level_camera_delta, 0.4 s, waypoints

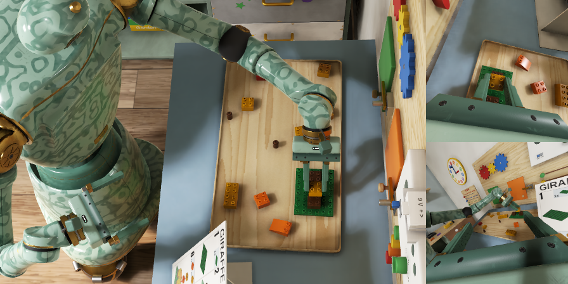R -313 1377 638, 87 7 49, 47 17 -86, 110. L 96 1568 743, -5 77 -64, -100 1 9, 30. Base. Camera 2356, -8 87 49, 100 10 0

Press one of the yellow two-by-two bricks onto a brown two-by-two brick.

R500500500500500500500 L498502494500503500470 B500500500
